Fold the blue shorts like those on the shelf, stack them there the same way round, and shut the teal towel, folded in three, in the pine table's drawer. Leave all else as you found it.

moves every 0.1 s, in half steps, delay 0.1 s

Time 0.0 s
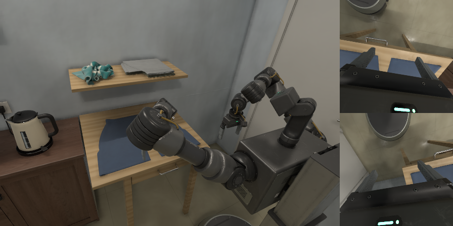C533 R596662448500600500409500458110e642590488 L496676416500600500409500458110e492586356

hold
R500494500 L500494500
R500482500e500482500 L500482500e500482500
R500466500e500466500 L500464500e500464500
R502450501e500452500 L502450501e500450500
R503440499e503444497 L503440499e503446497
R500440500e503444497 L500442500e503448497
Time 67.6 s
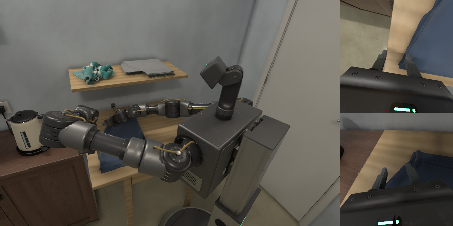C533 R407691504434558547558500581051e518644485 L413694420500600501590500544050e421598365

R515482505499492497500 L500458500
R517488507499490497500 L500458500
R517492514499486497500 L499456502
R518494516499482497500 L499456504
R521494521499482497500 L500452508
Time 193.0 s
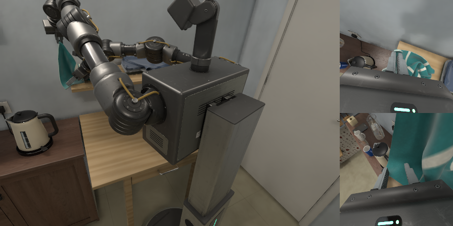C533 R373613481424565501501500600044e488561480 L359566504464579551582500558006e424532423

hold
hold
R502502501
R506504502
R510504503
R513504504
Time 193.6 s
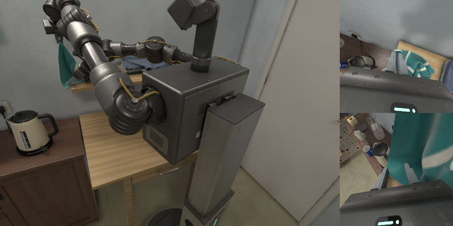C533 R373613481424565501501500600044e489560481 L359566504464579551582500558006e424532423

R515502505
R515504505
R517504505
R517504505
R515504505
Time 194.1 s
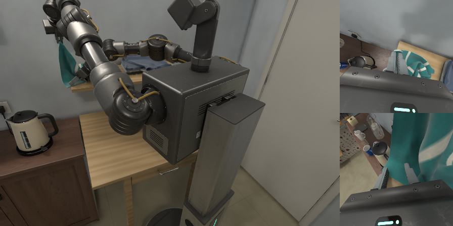C533 R377613482424565501501500600044e491559487 L359566504464579551582500558006e424532423

R515504505
R515504505
hold
R507504504
hold
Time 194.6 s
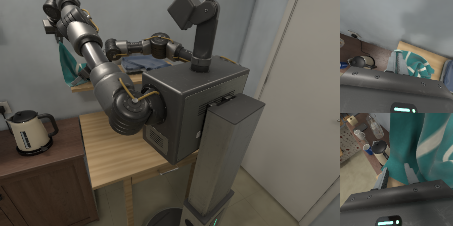C533 R379613483424565501501500600044e493558490 L359566504464579551582500558006e424532423

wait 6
R500506500
hold
R502506501501500498496
hold
hold
hold
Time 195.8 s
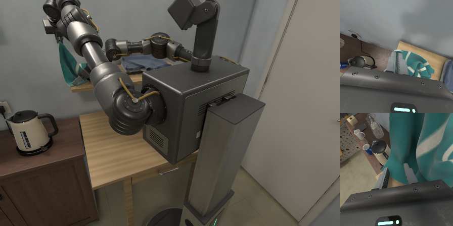C533 R379613483424565501501500600040e493557490 L359566504464579551582500558006e424532423

R500504500500500500495
hold
R500506500
hold
R500506500499500497495
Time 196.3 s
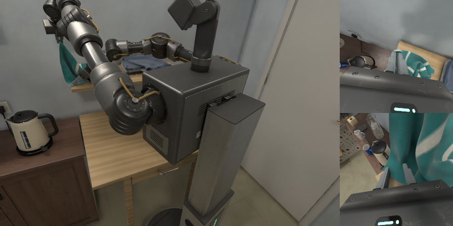C533 R379613483424565501501500600035e493558490 L359566504464579551582500558006e424532423

hold
R500504500
hold
R500506500501498498496
hold
hold
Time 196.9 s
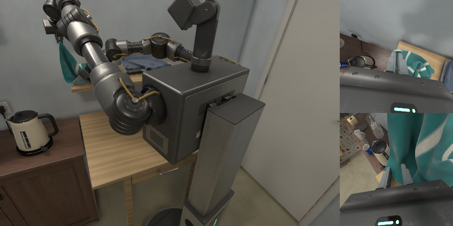C533 R379613483424565500500500600027e493558490 L359566504464579551582500558006e424532423

hold
R500506500500500500495
hold
hold
hold
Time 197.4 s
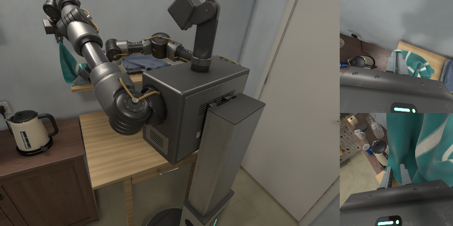C533 R379613483424565500500500600022e493558491 L359566504464579551582500558006e424532423

R500504500499500497495
hold
R500506500
R500506500501500498500
R500506500501500498495
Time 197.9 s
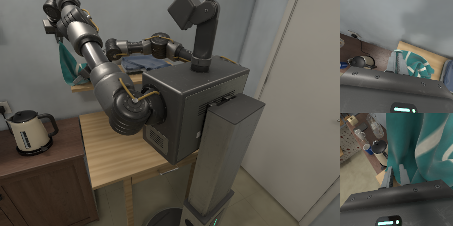C533 R379613483424565500500500600018e493558490 L359566504464579551582500558006e424532423

hold
hold
hold
R500504500500500500496
hold
R500506500501500498497
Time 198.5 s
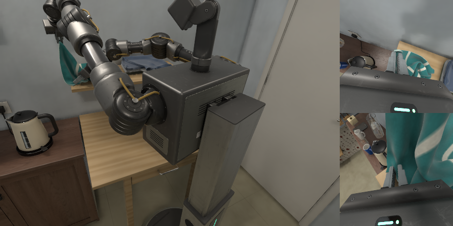C533 R379613483424565500501500600010e493558491 L359566504464579551582500558006e424532423

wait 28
R500504500
hold
R500506500
hold
hold
hold
hold
hold
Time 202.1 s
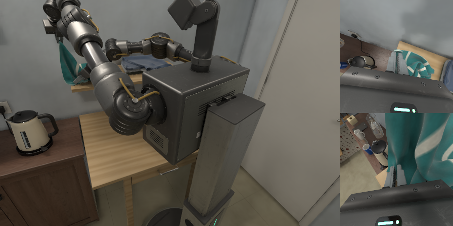C533 R379613483424565501501500600007e493558490 L359566504464579551582500558006e424532423

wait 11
R500504500
hold
R500506500
hold
hold
hold
hold
hold
hold
hold
R502500501 L500500500
R506494500 L501500498502498501500
R511486499 L502498494504496501500
R515478498 L502496492505496504500
R521470500 L506492487505496504500
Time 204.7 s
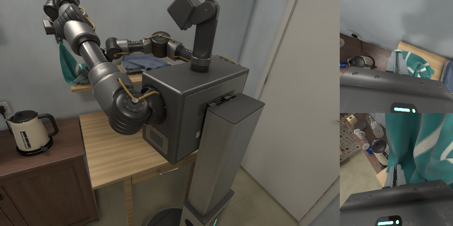C533 R381611483425566500501500600006e495555492 L359566504462577551581500559006e421530419

R525464499 L509492486505496504500
R527464500504498499500 L509490486509492499500
R527464500509494497500 L509490486513486493500
R531464501518492497500 L507492483517480486500
R533462502524490497500 L507492479520476481500
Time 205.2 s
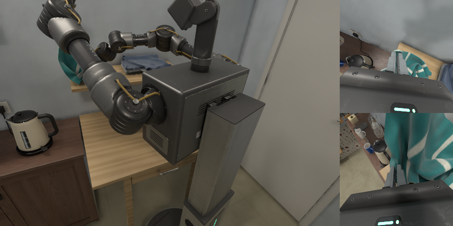C533 R387602483425566502498494600006e499547495 L361564501459574554575493566006e415526408

R538462499528490496500 L508490475523476480500
R540462500529488494500 L510486476523474480495
R544460501528488496500 L510486474523474480500
R546460502528488496500 L510486474524474478500
R547460502528490496500 L511486472524474478500
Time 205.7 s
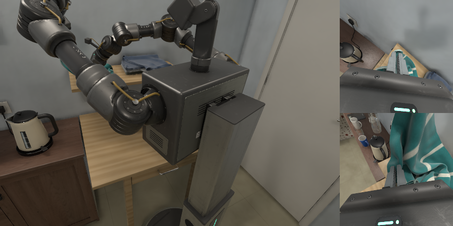C533 R397593484426566511488471595006e506535496 L363561495459569559556468576006e407526396

R544460501528490496500 L511486472521474479500
R544460499529488494500 L511486470521474479500
R544460499526488496500 L512486468521474479500
R546462500526490496500 L512486468524474478500
R544462499528490496500 L511484470524474478500
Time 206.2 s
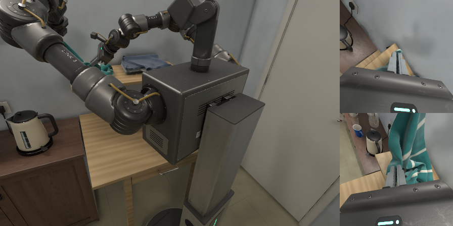C533 R407584484426564519479451584006e513523495 L366557488457564563532446578004e401527386

R542460498529490494500 L512484468524474478500
R540460498529488494500 L512484468521474479500
R537462497528488496500e530452478 L513484466521474479500
R535462496526490496500e529456475 L512484468521474479500
R531462495521494498500e524462476 L514484469524474478500
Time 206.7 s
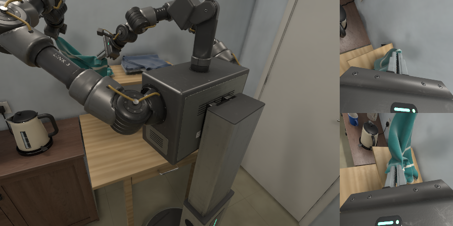C533 R417575484425561528471433568005e521512491 L369554480453560565505429570004e398528377

R530462492515498500500 L514484469523476480500
R529462494510500501500 L513486471518484483500
R529464494508502500500 L513486471512492487500
R529464494510502501500 L513486471509498490500
R527464494510502501500 L515484471508502494500
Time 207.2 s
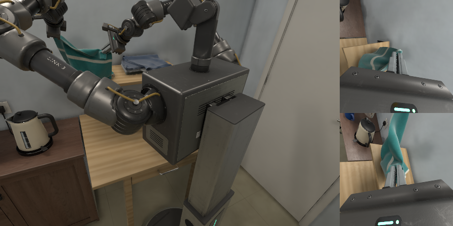C533 R424566483425557533471426561005e527504487 L372550473453556568488420558003e396529370

R527464494510502501500 L516484469508504494500
R525462493510502501500 L516484469508504494500
R525464493510502501500 L516482469508504494500
R525464493510502501500 L518482470508502494500
R525464493510502501500 L520482470509502492500
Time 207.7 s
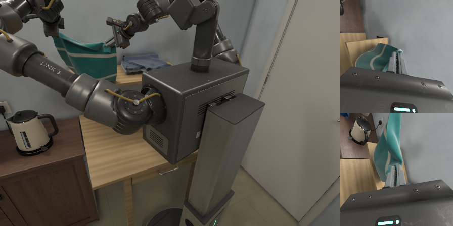C533 R430557481425553539473421555005e532499483 L376546466457553573486416553003e395531361

R525464493510502501500 L520484470509504492500
R523464493510502503500 L520484470508504494500
R524464491510502503500 L518482470508504494500
R522464490510502501500e523476472 L520482470508502494500
R521464492510502501500e523478472 L520482469508502494500
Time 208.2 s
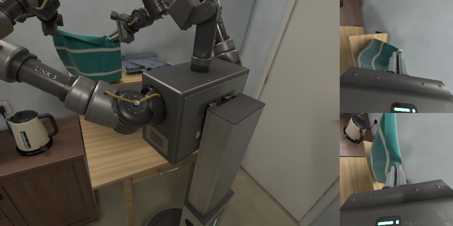C533 R435549480424548544475416549005e537493478 L381542459461550577483414548003e394532353

R519466491510502501500e521480473 L522482469508502494500
R520466489508502500500e520482477 L522482469509504492500
R518466489508502500500 L522482471509504492500
R518466491510502501500e515490486 L520482470508504494500
R514468490510502501500e508496494 L522484471508502494500
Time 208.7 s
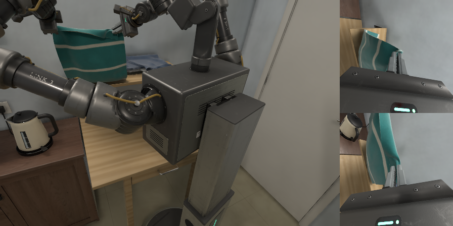C533 R440541477424544548476413543005e542489472 L386538452466546582480411542003e394534345

R513472491508502502500e505498497 L518484474508502494500
R511478493506500502500 L517486480506502495500
R508484496506500502500 L510492486503502497500
R503490497 L507496492
L503498497
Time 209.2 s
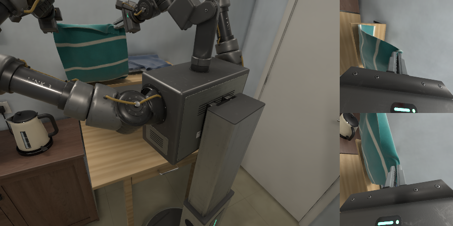C533 R442536476424540551478410538005e543489471 L389536447468544584478410539003e394535340

L500498500502500501500
hold
hold
R502500501
B494500500
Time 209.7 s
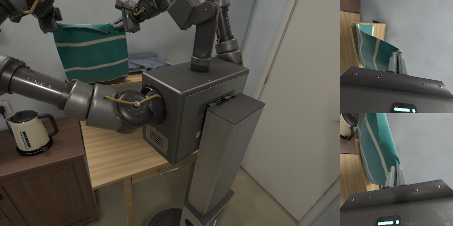C533 R442536476424540551478410538005e543489471 L389535447468543584478410538003e394535340

B481500500
B465500500
B453500500
B447500500
B449500500
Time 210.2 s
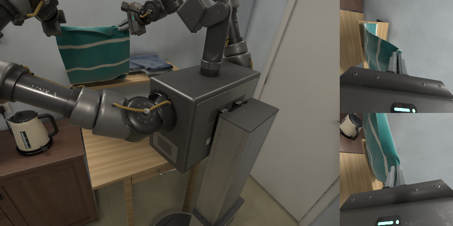C533 R454536463424541551478410538005e556489458 L401536434468543584478410538003e406535327

B459500500
B474500500
B488500497
B493500485
L493506510 B488500467
